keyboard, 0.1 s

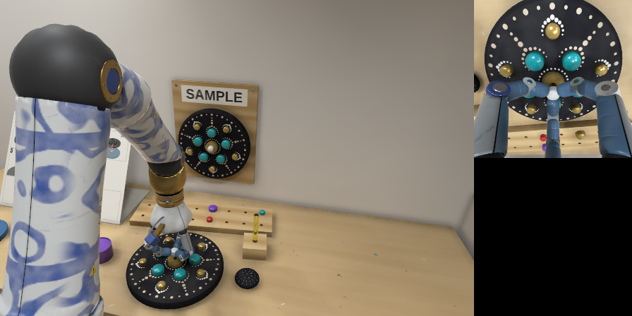R -139 526 558, 0 100 0, -72 0 69, 13, tips 0 -14 131, 13 7 132, -12 7 131. Base. Camera 1377, 1 44 90, 100 -1 0

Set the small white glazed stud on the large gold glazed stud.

> f2 x13
